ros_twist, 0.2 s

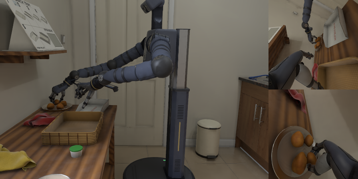R 734 -76 39, 29 -22 -93, 73 68 7, 35, tips 15 21 124, 24 71 125, 6 71 125, -10 40 60, -21 39 54. L 500 277 129, 56 4 -82, -42 88 -25, 96, tips 15 12 123, 24 -105 124, 6 -106 126, -10 -40 67, -21 -39 60. Base. Camera 279 1444 430, -6 -98 -20, -100 6 1

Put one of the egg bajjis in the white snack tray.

right_twist: {linear: {x: -0.013, y: 0.006, z: 0.150}, angular: {x: 0.00, y: 0.00, z: 0.00}}
right_gripper: {position: 0.020}
right_thumb: {thumb_x: 0.000, thumb_y: 0.007, thumb_z: 0.000}
right_index: {index_x: 0.000, index_y: 0.000, index_z: 0.000}
right_middle: {middle_x: 0.000, middle_y: -0.006, middle_z: 0.001}
right_ring: {ring_x: 0.004, ring_y: 0.004, ring_z: -0.007}
right_little: {little_x: -0.001, little_y: 0.003, little_z: -0.006}
left_twist: {linear: {x: 0.000, y: 0.000, z: 0.000}, angular: {x: 0.00, y: 0.00, z: 0.00}}
left_gripper: {position: 0.096}
left_thumb: {thumb_x: 0.000, thumb_y: 0.000, thumb_z: 0.000}
left_index: {index_x: 0.000, index_y: 0.000, index_z: 0.000}
left_middle: {middle_x: 0.000, middle_y: 0.000, middle_z: 0.000}
left_ring: {ring_x: 0.000, ring_y: 0.000, ring_z: 0.000}
left_little: {little_x: 0.000, little_y: 0.000, little_z: 0.000}
cmd_vel: {linear: {x: 0.000, y: 0.000}, angular: {z: 0.00}}
